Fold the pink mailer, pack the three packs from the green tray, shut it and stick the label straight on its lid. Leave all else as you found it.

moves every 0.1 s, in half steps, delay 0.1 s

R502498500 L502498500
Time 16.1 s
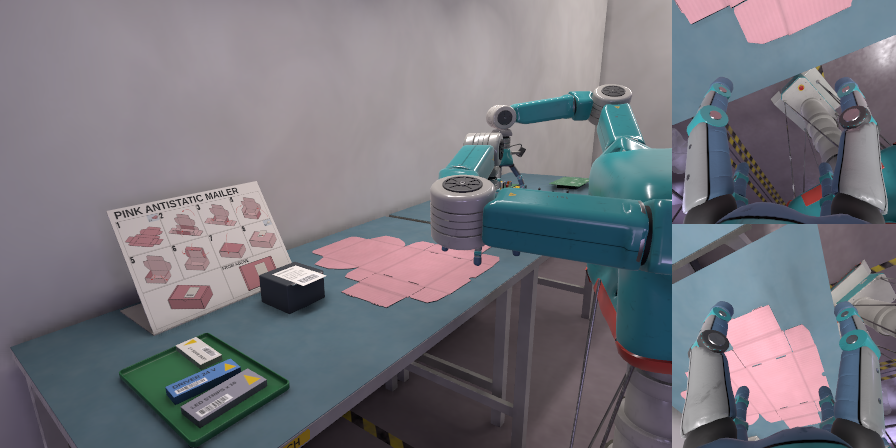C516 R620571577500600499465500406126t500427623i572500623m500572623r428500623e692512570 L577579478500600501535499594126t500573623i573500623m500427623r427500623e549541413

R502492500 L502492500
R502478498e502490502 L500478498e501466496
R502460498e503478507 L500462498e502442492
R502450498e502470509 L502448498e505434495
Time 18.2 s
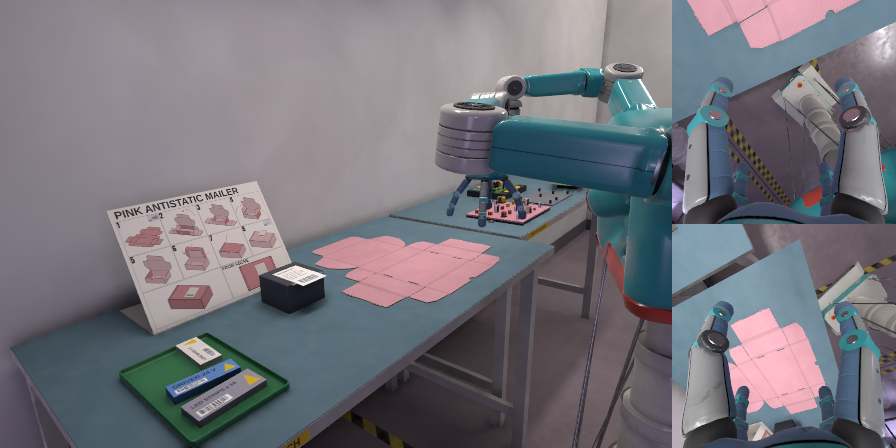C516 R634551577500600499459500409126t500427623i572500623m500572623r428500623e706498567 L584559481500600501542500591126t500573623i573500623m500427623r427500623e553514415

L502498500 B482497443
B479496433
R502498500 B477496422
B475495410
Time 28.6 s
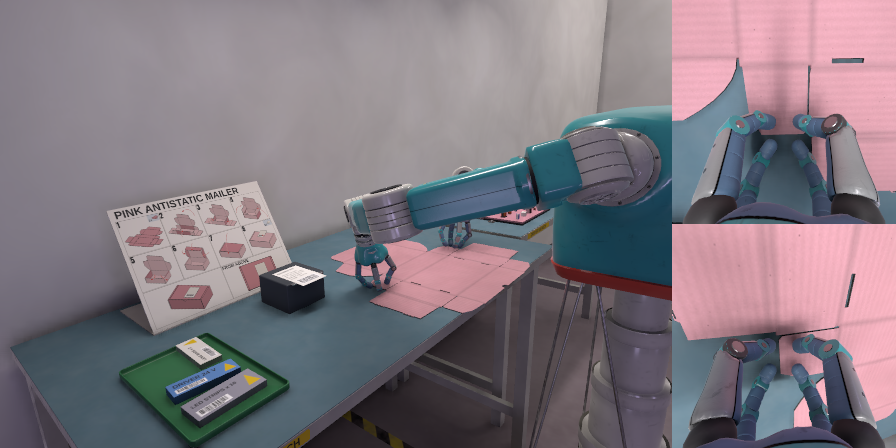C516 R590615589482597481402482500030t500479623i521500623m500521623r479500623e671561582 L525614521518596519598481500029t500522623i521500623m500480623r479500623e526548440

R487504495 L508502512500500500500m500497501
R480500489497498503500 L513500517502498498500
R484494490487496513500 L510492512513498488500
R495488495479498522500t500501500 L503484503523500478500
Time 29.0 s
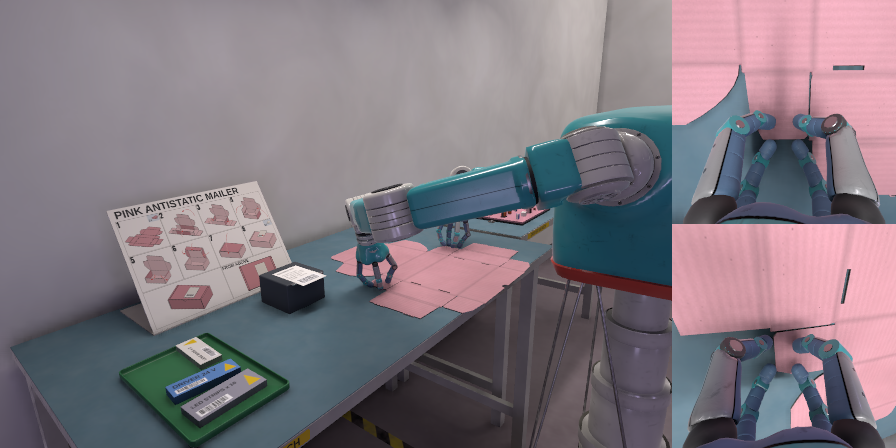C516 R587614588481596479402481499035t500473625i521500623m500521623r479500623e669561582 L526613523519596520598480501031t500522623i521500623m500478623r478500623e526549441

R501478494474500527500t500504499 L504476499528500475500r501500500
R502468492474500527500t500506498 L508466500529500478500
R494460489479500522500t500509497 L513460507524502483500r503500499
R484456480486500515500t500510497 L519456516515502487500m500502500r504500499
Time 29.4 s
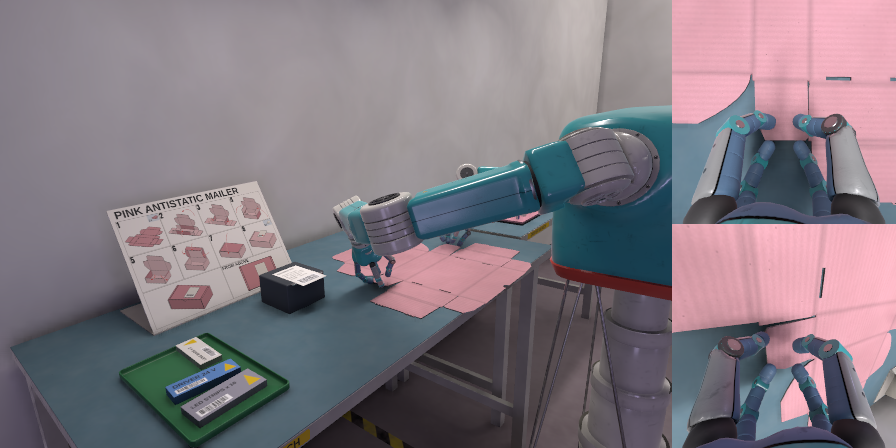C516 R588609588466586463406465504038t500470625i521500623m500521623r479500623e675564583 L526608522534586537593464497033t500522623i521500623m500476624r475500624e525551432

R470456467494500507500t500512497 L532456530m500502499r505500498
R457458454500500502500t500514496 L544460542502502500500m500503499r506500498
R445470441502500500500t500515496 L553472555497502503500
R437490435504502499500t500515496 L556492560495502505500m500503500r507500499
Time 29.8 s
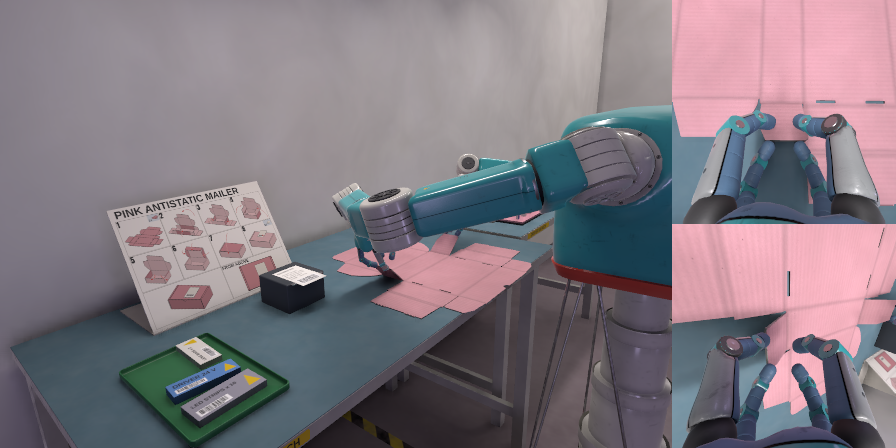C516 R583598582465585461407463504034t500474623i521500623m500521623r479500623e670560583 L531597528536584539593462495032t500522623i521500623m500477622r477500622e525547438

R438514439505502497500t500503499i494500498m500494498r505500499 L556512560493502505500m500501501
R445528443505500495500t500501500i487500495m500487495r507500498 L555528555493500505500m500497503r499500502
R454526449507500495500t500492503i501500500m500501500r496500501 L550526552497500505500r497500502
R463528453507500495500t500494503r493500503 L542530540496500507500m500498501r497500502
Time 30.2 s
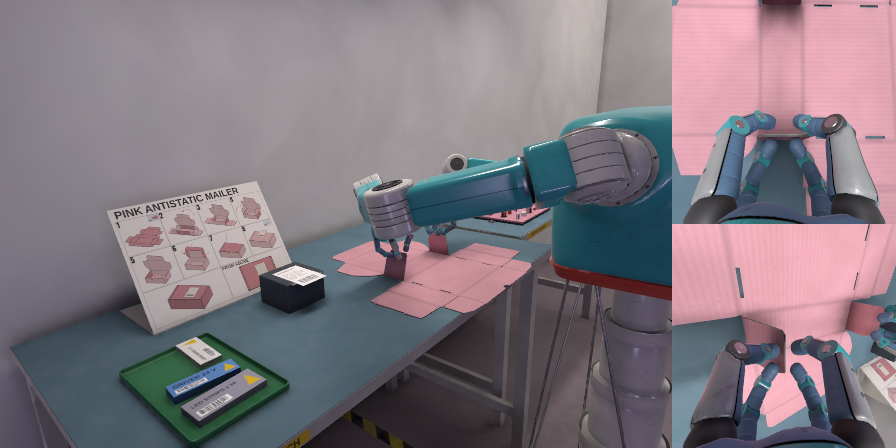C516 R571601570468588464406467503017t500484621i514500621m500514621r485500621e659561577 L543600540533588535594465497029t500522623i521500623m500480623r482500622e530548451

R472532467505500497500t500495502r491500503 L530530529497500505500m500499500r497500501
R483524484505500497500r493500502 L517524518497500503500
R495506495r495500501 L507506506r498500500
R506488501 L497488493m500499500
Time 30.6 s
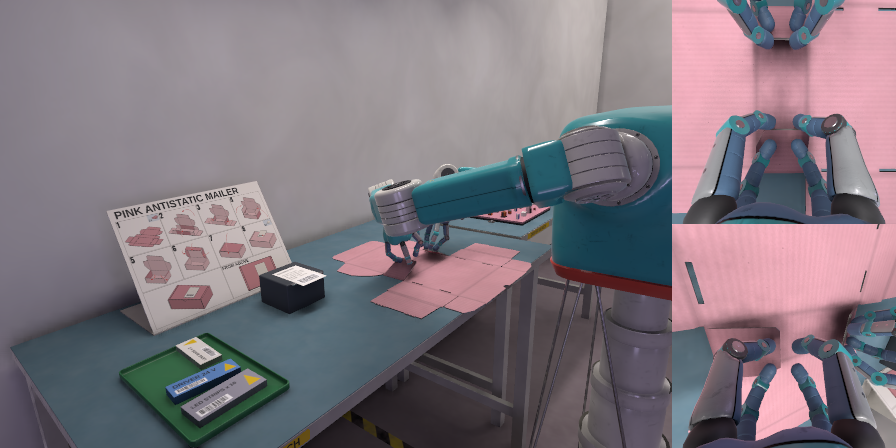C516 R566607564470590468405469502029t500479623i521500623m500521623r477500623e654562573 L548606546531590532595468498030t500522623i521500623m500479623r479500623e534550456

R517472514 L485472482
R525462524e525484526 L477462472
R537462537r500500501 L466462460498500502500
R547470547502500498500r502500500 L457470452497500503500
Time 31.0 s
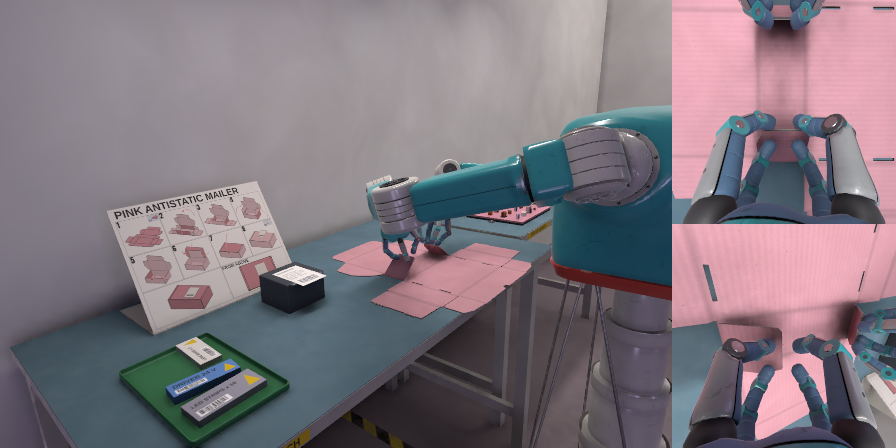C516 R571601569470590468405469502029t500479623i521500623m500521623r475500624e659559578 L543600540530590532595469498031t500522623i521500623m500478623r478500623e530546451

R550486550503500497500r503500499 L454484449497500503500
R547496539505500495500t500494500i506500500m500506500r497500499 L463496453493496503500t500496500i495500500m500505500r505500500
R535492498511500496500t500490500i510500500m500510500r492500499 L493496478485482501500
R532484450517502496500 L526490504475464501500t500496500i495500500m500505500r506500500
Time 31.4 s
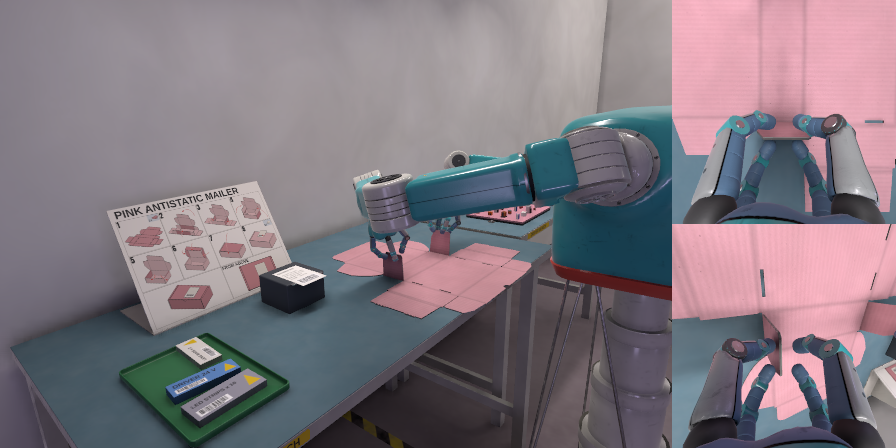C516 R580599576473592473404472501038t500474623i525500623m500525623r474500623e667558583 L536598532526592528596471506025t500519623i518500623m500481623r481500623e526543444

R537476406522502493500 L553482518465442502500t500496500i495500500m500505500r506500500
R545470379527502490500t500498500 L565480522456426503500t500496500m500505500
R546474367531502488500 L561482520452422502500t500499500i499500499m500501499r502500499
R539482367530502492500 L552488514455424500500t500494497i490500495m500510495r510500495
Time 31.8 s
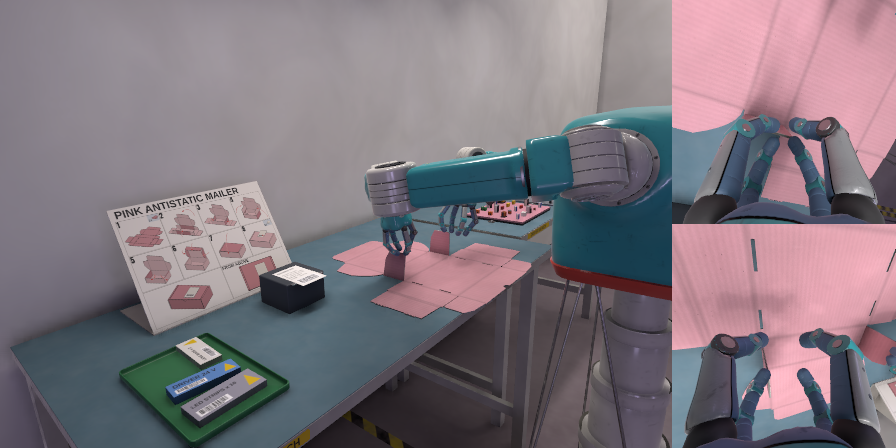C516 R588594556477597489403477498049t500469623i531500623m500531623r469500623e667559582 L546595535517598512583479551017t500515623i514500623m500485624r486500624e532537459

R530498375527502500500 L539500507463430500500t500494497i490500495m500510495r511500495
R522512380525502508500e445508463 L527512500467436501500t500493497i490500496m500510496r510500495
R517524377524504511500e431494458 L521524496469440499500t500502502i505500503m500496503r495500503
R513532376524504511500e413474448 L521534498471442500500t500500501i499500500m500502499r501500499
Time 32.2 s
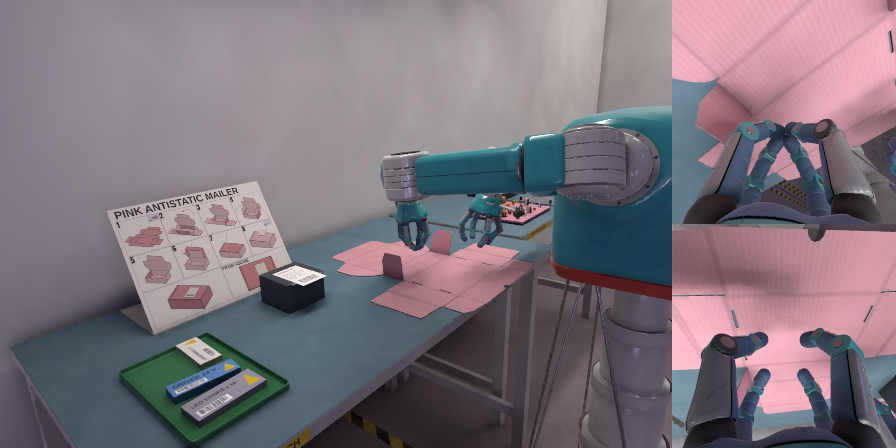C516 R594595530475596510403476495049t500468623i531500623m500531623r468500623e654559575 L554597536516598492546500589005t500510620i507500620m500492620r494500620e540537469

R510536381524504511500e402462433 L517540496473446500500t500504502i505500503m500496502r494500503
R509536395520504511500e407460422 L513538495477452501500t500502501i504500502
R507532413517502508500e423464424 L511532496482460500500m500496502
R506522438511502505500e447480435 L511522498487472501500t500500501
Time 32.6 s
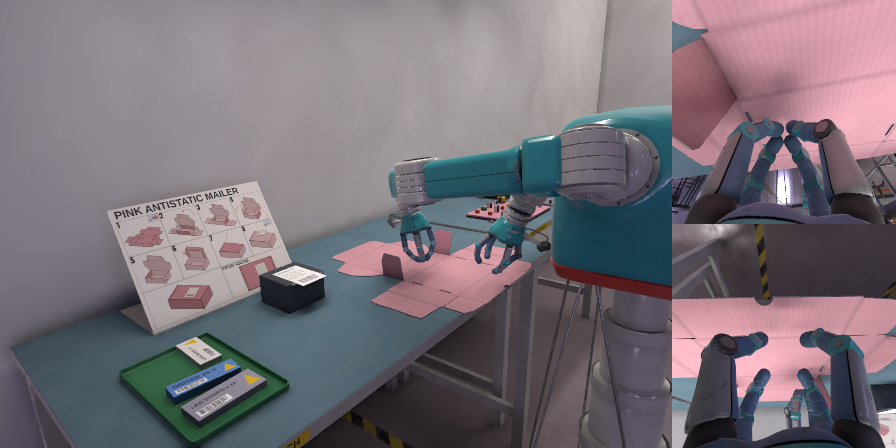C516 R597604504467590528405468492049t500468623i531500623m500531623r468500623e635551559 L558606535523595479506520598012t500513623i512500623m500488622r488500623e546542474

R503512466505502503500 L506512499494484501500
L502502498
L500496500500500500500
hold
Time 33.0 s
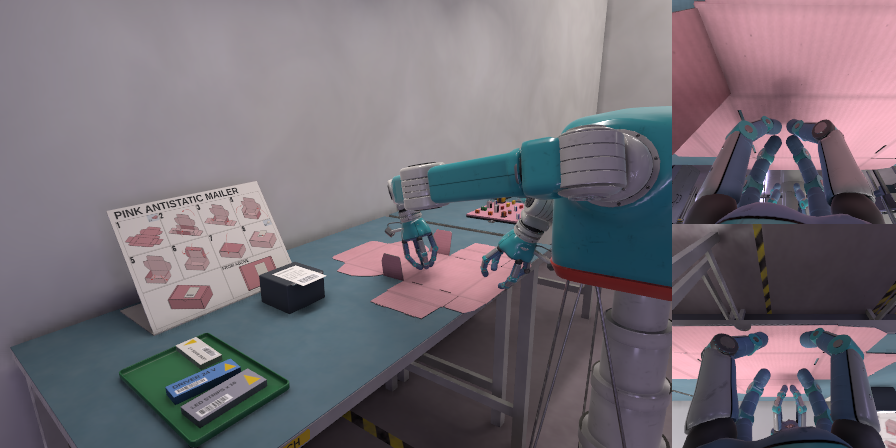C516 R597606500466589531406467492049t500468623i531500623m500531623r468500623e631550554 L559608535524595478499523597013t500513623i513500623m500487623r487500623e547543475

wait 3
L502498498
R502498500 L502498500
hold
hold
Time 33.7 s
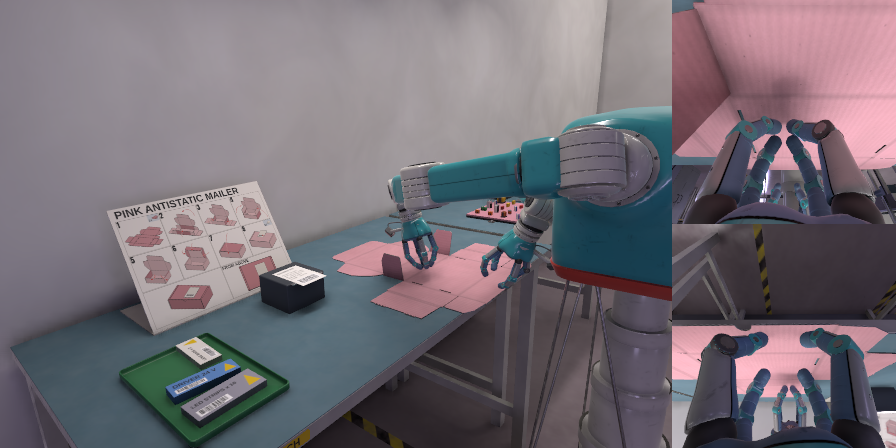C516 R597606500466589531406467492049t500468623i531500623m500531623r468500623e632551555 L559608535524595478500523597013t500513623i513500623m500487623r487500623e547544475

hold
R502512498 L502506498
R504524501 L502518498
R504532501 L503524497
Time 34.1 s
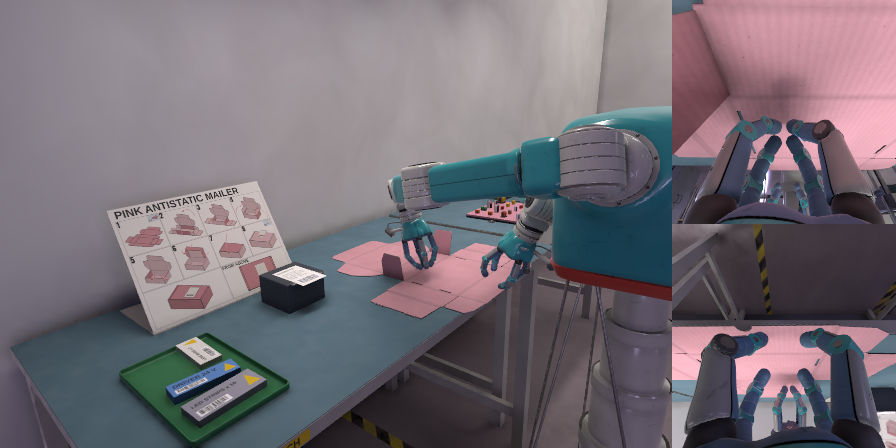C516 R597608500467589531406467492049t500468623i531500623m500531623r468500623e632552554 L559610535524595478500523597013t500513623i513500623m500487623r487500623e548545476

R504534501 L502524498500502500500
R504530501 L504520499
R502524502 L504516499
R492514510 Lt500503501
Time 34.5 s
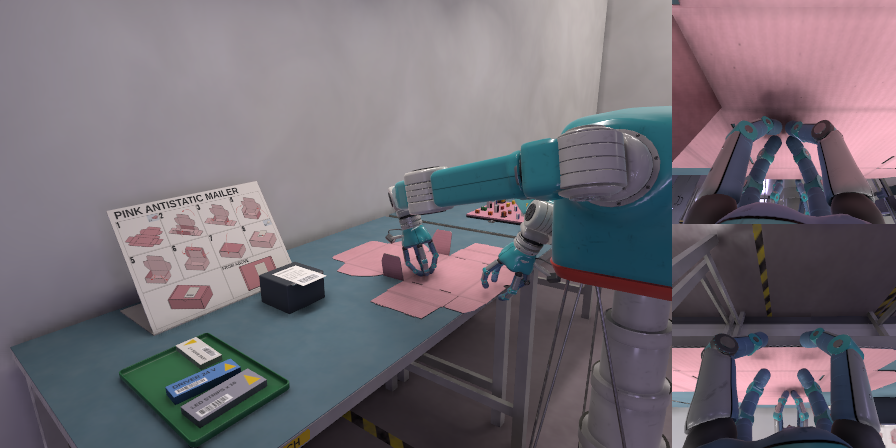C516 R598616501466589531406467492049t500468623i531500623m500531623r468500623e633556554 L559614536524595478500522598010t500510622i511500622m500487623r487500623e550546476

R482502517 L503514495
R485484513 Lt500505502i503500502
R493466505 Lt500506503i504500502
R492450507 Lt500507504i505500503
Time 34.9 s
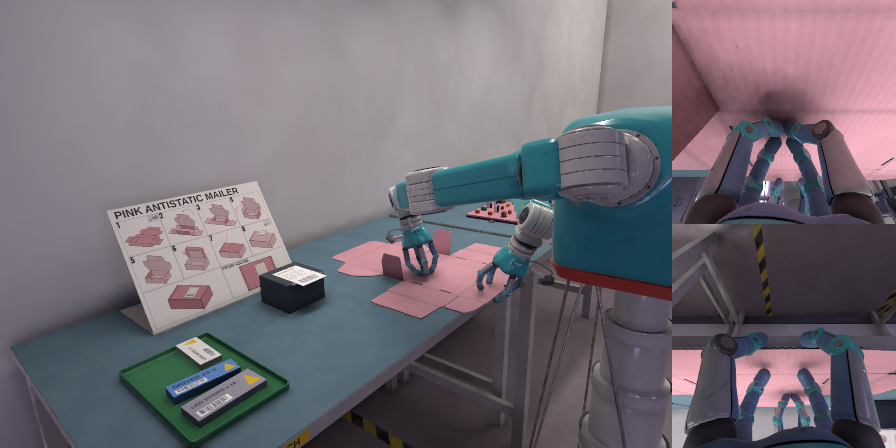C516 R595615503466589531406467492050t500468623i532500623m500531623r468500623e634554556 L559614536524595479500522598010t500510621i510500621m500487623r487500623e550546477

R484440515e495464513
R474440525i499500500e496456518 L504514493t500508505i506500504
R464444535 Lt500509505i507500504
R454458543t500505499i496500499m500496499r504500499 Lt500510505
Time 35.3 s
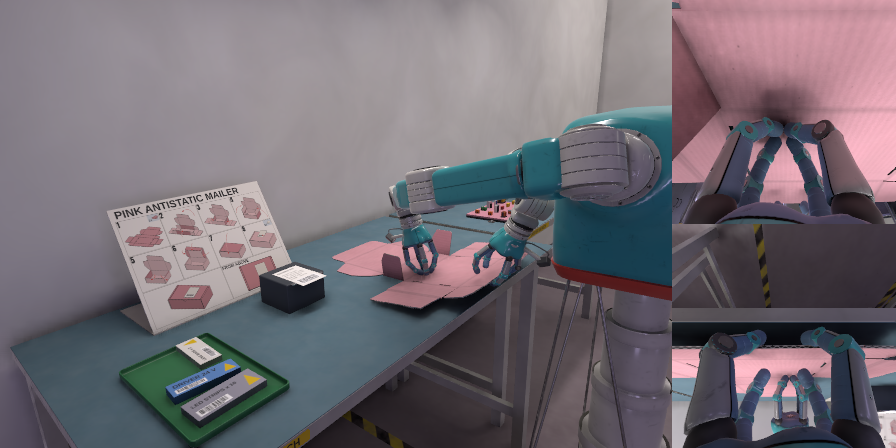C516 R591602507467589530406468492054t500464624i532500623m500531623r468500623e633546559 L559613536523595479500521598010t500510621i510500622m500487623r487500623e550546476

R446474551t500510498i491500498m500491498r509500498 Li508500504
R445492553505500503500t500513496i484500495m500485495r515500495 Lt500511505i509500504
R448504552510500510500t500511497m500487496r513500496 Lt500512505
R447518554513502515500t500506499i489500497m500496499r504500499 Li510500505
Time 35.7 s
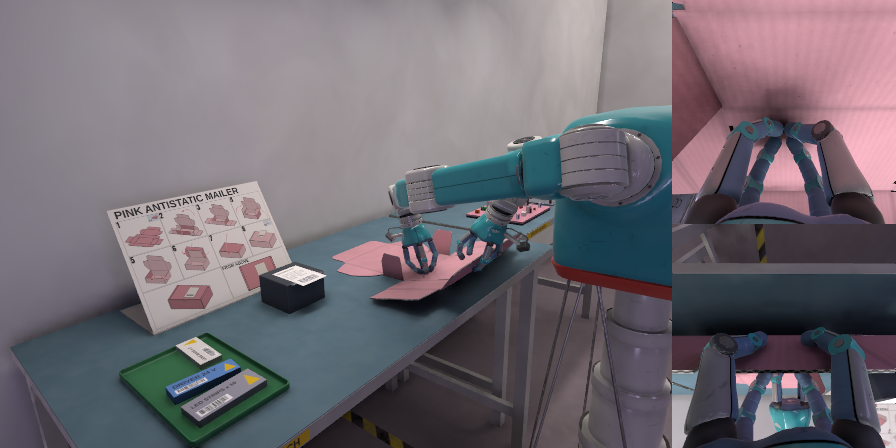C516 R583600515466588532406467491038t500470622i531500622m500521620r479500620e634543562 L559613536523595479500521598010t500510622i511500622m500487622r487500623e550546476

R449528556517504518500t500503500i492500499m500504502r496500502 Lt500512506
R456528552t500501500i494500499m500507502r493500502 Lt500511505i509500504
R465524539t500502500i494500500m500507502r493500502 Lt500509504
R486516517m500506502r494500502 Lt500508503
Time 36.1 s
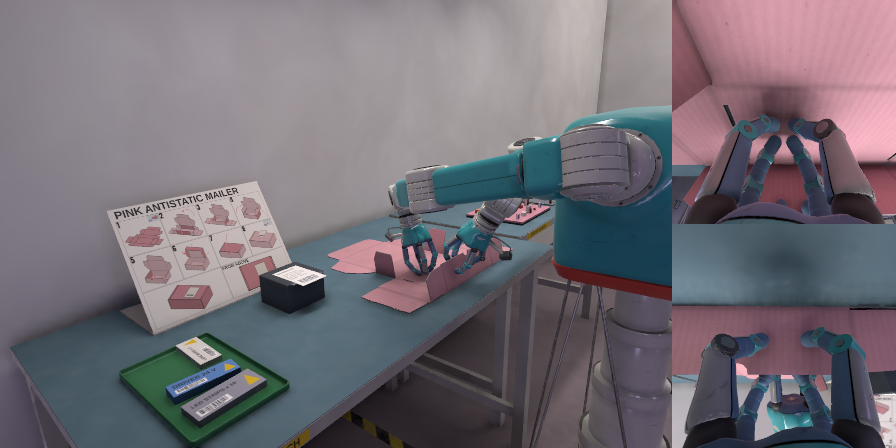C516 R574605523459583538409460489042t500470622i532500622m500525622r475500622e635545562 L558613536523595479500521598015t500515624i515500624m500487623r487500623e549546476

R496508509t500501500m500501501r499500501 Lt500507503i505500502
hold
Rt500499500i498500500m500502500r498500500
R499504506t500500501i497500500m500501500r499500500 Lt500506503i504500502
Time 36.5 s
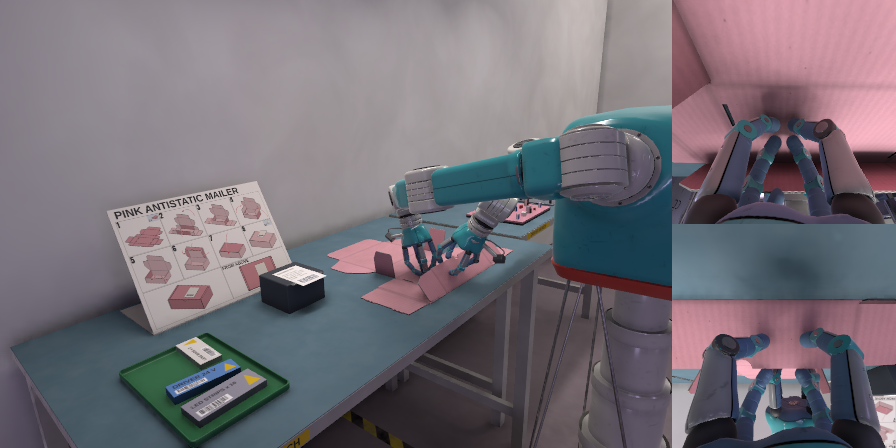C516 R573606523458582538409459489043t500471622i531500623m500527623r473500623e635545562 L558613536523595480500521598015t500515624i515500624m500487623r487500623e549546476

Rt500499500i499500500m500503500r497500500
Li503500502
Lt500505502
Li503500501
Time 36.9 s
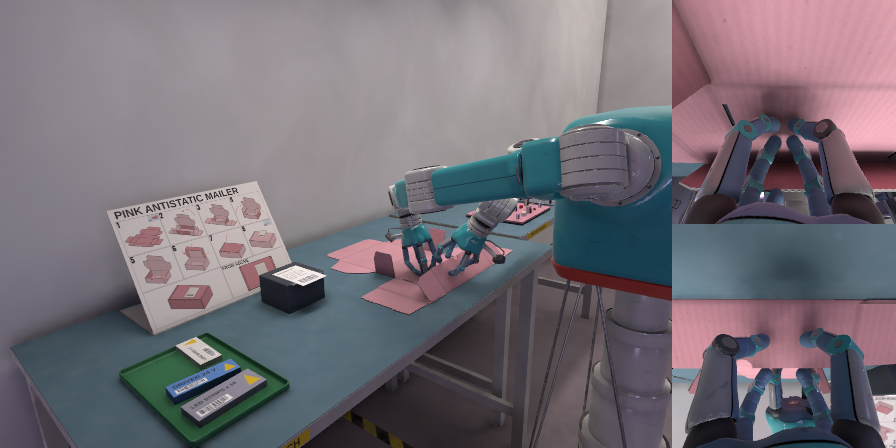C516 R573606523458582538409459489046t500470622i531500622m500530623r470500623e635545562 L558613536523595480500521598015t500515624i515500624m500487623r487500623e549546476

R502500502 Lt500504502i502500501
R510484494497500495500
R520466484490500488500e499478506 Lt500504502
R531462472487502485500t500498501i500500501m500502501r498500501e497480503 Lt500504502i502500501
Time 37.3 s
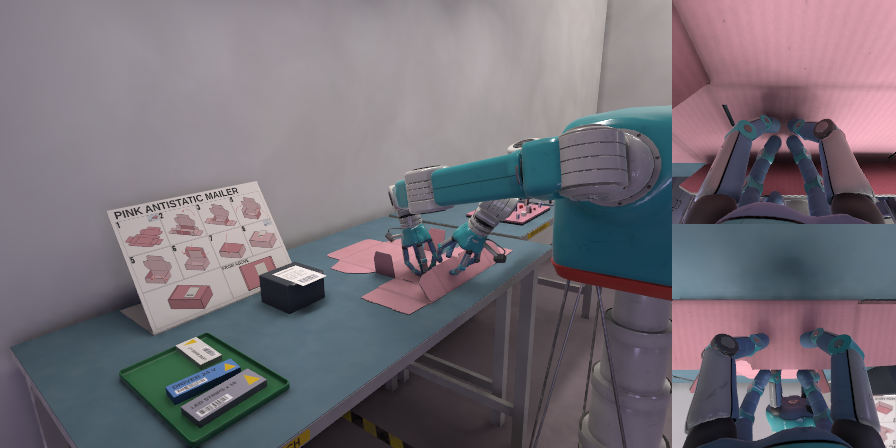C516 R575604522460584536408461489047t500470622i532500623m500530623r470500623e635543563 L558613536523595479500521598014t500514624i514500624m500487623r487500623e549546476

R541470462487502485500e500494502 Lt500504502i502500501
R544482457488500487500m500501500r499500500e497498497 Li501500501
R542488460492500490500e495502493 Lt500504502
R532474468492500492500 Lt500504502
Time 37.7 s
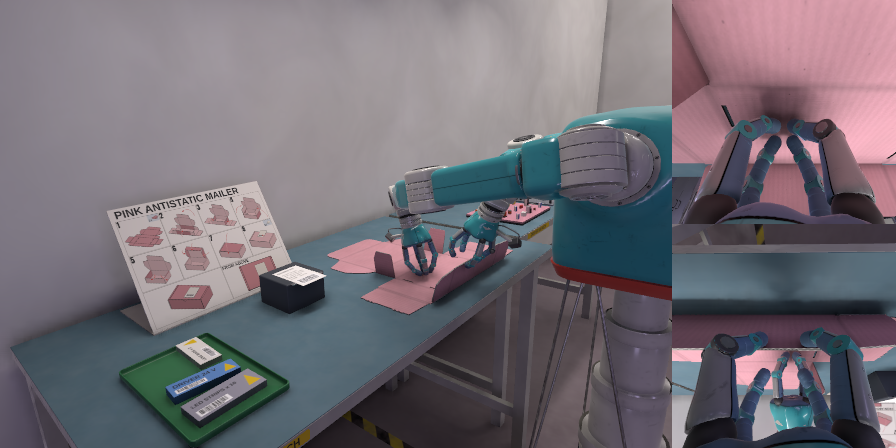C516 R584599514469591529405470493050t500468623i532500624m500531623r469500623e634542563 L558613536523595480500521598014t500514623i514500623m500487623r487500623e549546476

R526458477490502492500t500505500i495500500m500496500r504500500 L506514489496498499500t500508502i506500501m500496500r496500500
R533468491489514495500i494500499m500490500r507500500 L509494479499488504500t500514502i512500500m500491500r491500500
R545488502490528500500t500506499i494500499m500496500r504500500e513498517 L511468468502476509500t500516502i514500500m500492500r492500500
R557496512487538503500t500506500i494500500m500495500r505500500e522490529 L511438459506464511500t500512501i508500500
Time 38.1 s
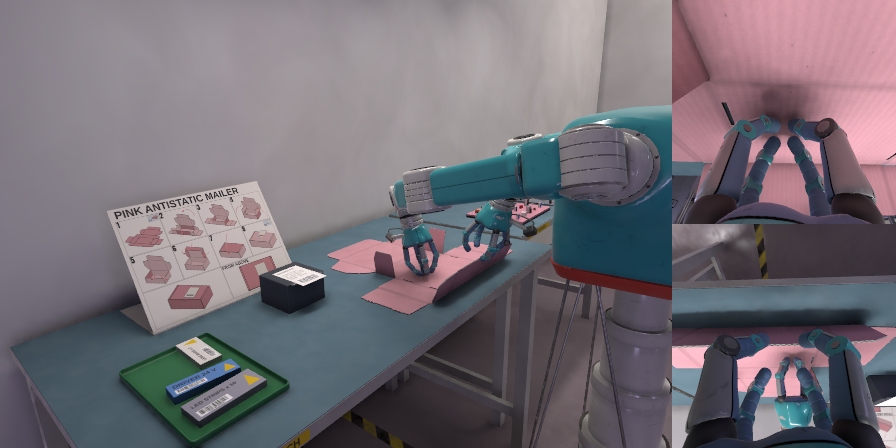C516 R592593511475594523404474506039t500473623i527500623m500525623r473500623e636541565 L560611533522596482490520597031t500525625i522500623m500481623r481500623e543544471

R564496524487542505500t500505500i495500500m500496500r505500500e534496540 L512418456507456516500t500499499i501500500
R568498534485546505500t500501499i498500499m500497499r503500499e543492548 L514420448508448518500t500494499i498500500
R572500545481554504500t500509496i486500494m500485494r514500494e559496558 L516430436511438523500i497500500
R571498559479564504500t500503499i496500499m500496499r503500499 L517448424509430523500t500496499
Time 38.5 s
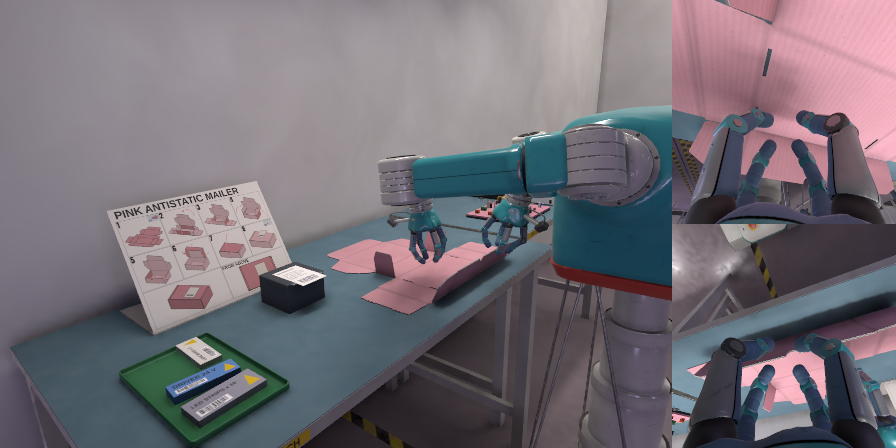C516 R605593517479596520411473537032t500477623i523500623m500522623r477500622e645539575 L561596524513599495457510590032t500524624i523500623m500478623r479500623e530533456

R566500572480574500500t500508497i489500496m500490496r510500496 L519474412504422517500
R561502585480582496500t500511495i485500493m500486493r514500493 L522496402499416512500
R557502596481588494500t500496502i505500503m500506503r495500503 L521504394497412512500
R551502595483584492500i510500505 L520502398497416512500
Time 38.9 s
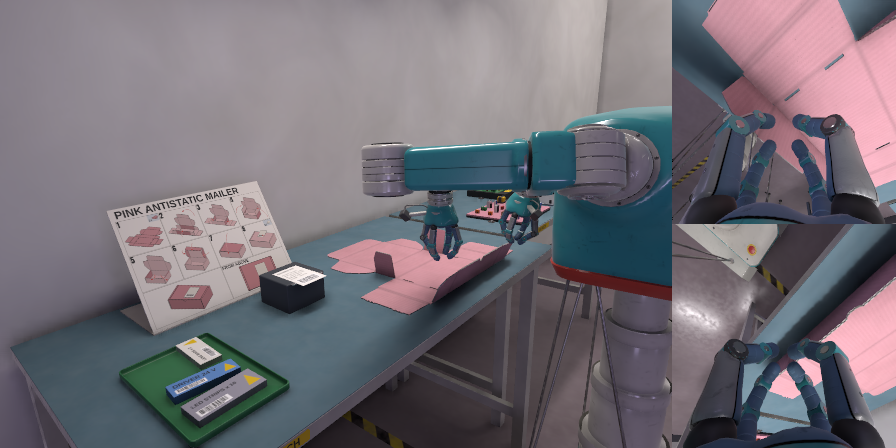C516 R619593534490599514447483583007t500488618i509500617m500509617r490500617e669544588 L564592504501600503413499550030t500522623i522500623m500478623r478500623e523529441

R542502579485570495500 L519502412498430510500
R529502554490548498500 L512502437499450506500
R513500525497522497500 L505500470500476502500
hold
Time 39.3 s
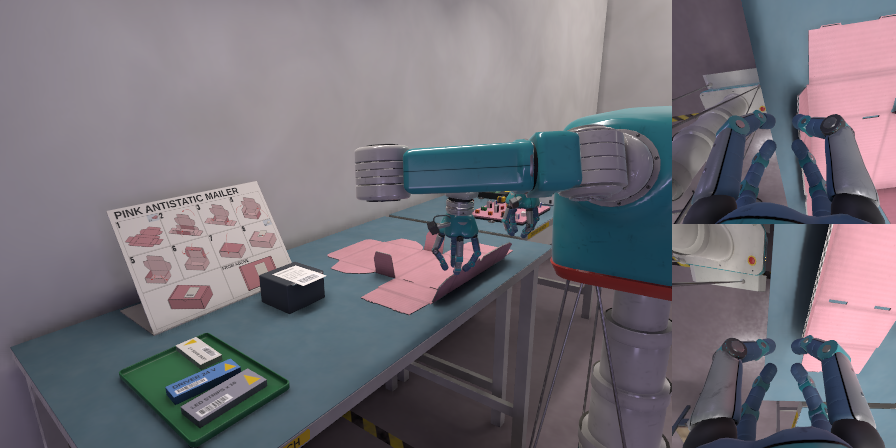C516 R627594549498600506489493599029t500478623i521500623m500521623r479500623e684544592 L567593488494600502400494507030t500522623i522500623m500478623r478500623e522529434

R500498500500500500500
hold
hold
R469494464512462501500t500493500i508500500m500508500r492500500 L491496541498536489500t500495500i494500500m500504500r505500500
